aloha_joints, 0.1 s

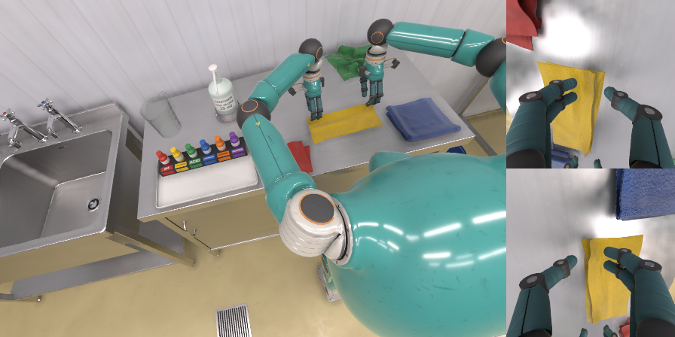R joints 85 42 -66 75 92 -97 -130, 513 -140 946, -15 0 -99, -99 1 15, 39, tips 0 -29 146, 12 27 146, -12 27 147. L joints 90 33 -69 68 -86 96 54, 513 71 947, -16 -1 -99, 99 0 -16, 39, tips 0 29 145, 12 -28 146, -12 -28 147. Torso joints 483. Base. Camera -114 290 1665, 53 6 -85, -18 -97 -18
[1.563, 0.574, -1.205, 1.189, -1.509, 1.674, 0.935, 0.31, 0.000, 0.029, 0.145, 0.012, -0.028, 0.146, -0.012, -0.028, 0.147, 1.490, 0.735, -1.158, 1.304, 1.610, -1.695, -2.262, 0.31, 0.000, -0.029, 0.146, 0.012, 0.027, 0.146, -0.012, 0.027, 0.147, 0.483, 0.000, 0.000, 0.000]

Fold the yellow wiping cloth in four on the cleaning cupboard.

[1.591, 0.592, -1.199, 1.229, -1.520, 1.676, 0.916, 0.40, 0.000, 0.034, 0.145, 0.012, -0.033, 0.146, -0.012, -0.033, 0.147, 1.501, 0.777, -1.137, 1.387, 1.596, -1.682, -2.168, 0.40, 0.000, -0.034, 0.146, 0.012, 0.033, 0.146, -0.012, 0.033, 0.147, 0.484, 0.000, 0.000, 0.000]
